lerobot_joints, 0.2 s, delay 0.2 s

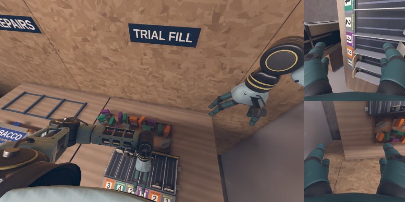R joints 100 50 -85 109 100 -99 -30, 441 -181 443, 0 0 -100, 0 100 0, 112, tips 19 -66 131, 19 66 131, -19 66 131, -19 -66 131. L joints 37 39 -85 116 -116 86 81, 207 93 128, -39 -3 -92, 92 8 -39, 112, tips 19 66 131, 19 -66 131, -19 -66 131, -19 69 130. Torso joints 938. Base. Head 17 49. Camera 129 24 785, 63 20 -75, 30 -95 0
{"right_j1.pos": 99.5, "right_j2.pos": 49.7, "right_j3.pos": -85.4, "right_j4.pos": 109.0, "right_j5.pos": 99.8, "right_j6.pos": -99.2, "right_j7.pos": -29.7, "right_grip.pos": 100, "right_thumb_x.pos": 18.6, "right_thumb_y.pos": -65.9, "right_thumb_z.pos": 131.2, "right_index_x.pos": 18.6, "right_index_y.pos": 65.7, "right_index_z.pos": 131.2, "right_middle_x.pos": -18.6, "right_middle_y.pos": 65.7, "right_middle_z.pos": 131.2, "right_ring_x.pos": -18.6, "right_ring_y.pos": -65.7, "right_ring_z.pos": 131.2, "left_j1.pos": 37.2, "left_j2.pos": 39.4, "left_j3.pos": -84.9, "left_j4.pos": 115.8, "left_j5.pos": -116.4, "left_j6.pos": 85.6, "left_j7.pos": 80.5, "left_grip.pos": 100, "left_thumb_x.pos": 18.7, "left_thumb_y.pos": 65.7, "left_thumb_z.pos": 130.8, "left_index_x.pos": 18.6, "left_index_y.pos": -66.1, "left_index_z.pos": 131.0, "left_middle_x.pos": -18.6, "left_middle_y.pos": -66.1, "left_middle_z.pos": 131.0, "left_ring_x.pos": -18.6, "left_ring_y.pos": 68.7, "left_ring_z.pos": 129.9, "t1.pos": 937.6, "forward.pos": 0.0, "left.pos": 0.0, "turn_left.pos": 0.0, "pan.pos": 17.3, "tilt.pos": 48.7}

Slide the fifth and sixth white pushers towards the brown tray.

{"right_j1.pos": 99.5, "right_j2.pos": 49.7, "right_j3.pos": -85.4, "right_j4.pos": 109.0, "right_j5.pos": 99.8, "right_j6.pos": -99.2, "right_j7.pos": -29.7, "right_grip.pos": 100, "right_thumb_x.pos": 18.6, "right_thumb_y.pos": -65.8, "right_thumb_z.pos": 131.2, "right_index_x.pos": 18.6, "right_index_y.pos": 65.7, "right_index_z.pos": 131.2, "right_middle_x.pos": -18.6, "right_middle_y.pos": 65.7, "right_middle_z.pos": 131.2, "right_ring_x.pos": -18.6, "right_ring_y.pos": -65.7, "right_ring_z.pos": 131.2, "left_j1.pos": 32.1, "left_j2.pos": 24.4, "left_j3.pos": -90.9, "left_j4.pos": 115.1, "left_j5.pos": -125.1, "left_j6.pos": 87.9, "left_j7.pos": 95.5, "left_grip.pos": 100, "left_thumb_x.pos": 18.1, "left_thumb_y.pos": 66.5, "left_thumb_z.pos": 130.6, "left_index_x.pos": 18.6, "left_index_y.pos": -66.1, "left_index_z.pos": 131.0, "left_middle_x.pos": -18.6, "left_middle_y.pos": -66.1, "left_middle_z.pos": 131.0, "left_ring_x.pos": -18.6, "left_ring_y.pos": 66.2, "left_ring_z.pos": 131.1, "t1.pos": 937.6, "forward.pos": -0.2, "left.pos": 0.0, "turn_left.pos": 0.0, "pan.pos": 17.2, "tilt.pos": 48.7}
